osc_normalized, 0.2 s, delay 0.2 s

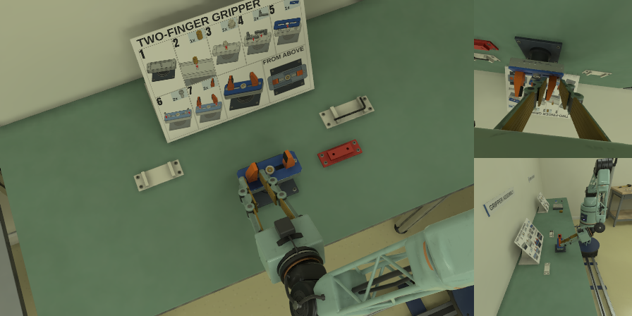R 855 390 110, 71 -54 -45, 61 80 0, 36. Base. Camera 680 740 1244, 20 -31 -93, -85 -52 -1

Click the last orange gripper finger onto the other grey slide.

[-0.067, 0.051, 0.116, 0.000, 0.000, 0.000, 0.59, 0.000, 0.000, 0.000]
